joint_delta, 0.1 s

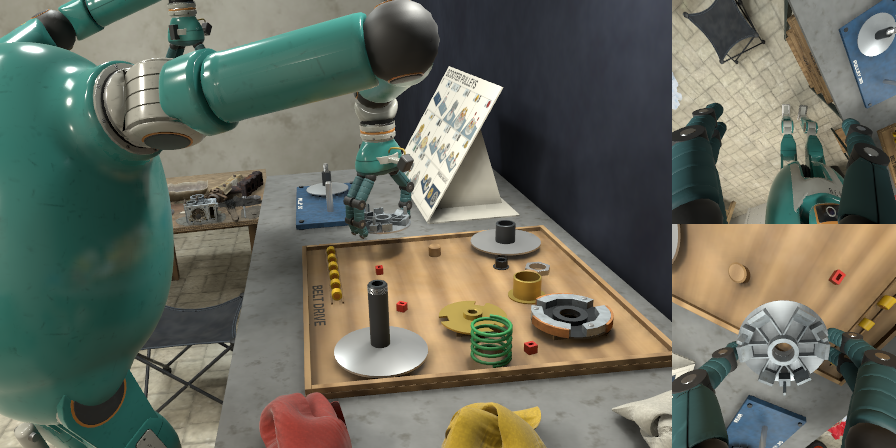R joints 75 99 -73 121 -86 73 62, 365 -383 69, 0 -1 -100, -93 37 -1, 91, tips 0 -55 146, 12 53 147, -12 53 147. L joints 106 55 -61 87 -77 108 -30, 487 148 285, 0 0 -100, 0 -100 0, 126, tips 0 75 145, 12 -74 147, -12 -74 147. Torso joints 469. Base. Camera -552 -873 441, 79 51 -34, 52 -85 -7

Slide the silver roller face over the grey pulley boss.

R554420500460504547470485t500538495i500469497m500470497 L502502501501501501501500 T499 B500500500
